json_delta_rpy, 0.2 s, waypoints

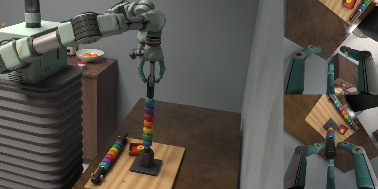R 552 22 421, 0 1 -100, -33 94 0, 38, tips 0 -27 147, 23 14 147, -23 14 147. L 432 342 415, 6 14 -99, -40 -90 -15, 58, tips 0 37 147, 32 -19 147, -32 -19 147. Base. Camera 947 -1309 925, -29 88 -38, 94 33 5

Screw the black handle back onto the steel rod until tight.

{"right": {"position": {"x": 0.5, "y": -0.1, "z": -0.4}, "rotation": {"roll": -0.4, "pitch": -0.4, "yaw": 38.2}, "thumb": {"thumb_x": 0.0, "thumb_y": -0.1, "thumb_z": 0.0}, "index": {"index_x": 0.1, "index_y": 0.3, "index_z": 0.0}, "middle": {"middle_x": -0.7, "middle_y": -0.2, "middle_z": 0.0}}, "left": {"position": {"x": 0.2, "y": -0.3, "z": -0.8}, "rotation": {"roll": 0.1, "pitch": -0.1, "yaw": -0.5}, "thumb": {"thumb_x": 0.0, "thumb_y": 0.3, "thumb_z": -0.1}, "index": {"index_x": -0.1, "index_y": 0.7, "index_z": -0.1}, "middle": {"middle_x": 0.1, "middle_y": -0.4, "middle_z": -0.1}}, "base": {"forward": 0.0, "left": 0.1, "turn_left": 0.0}}
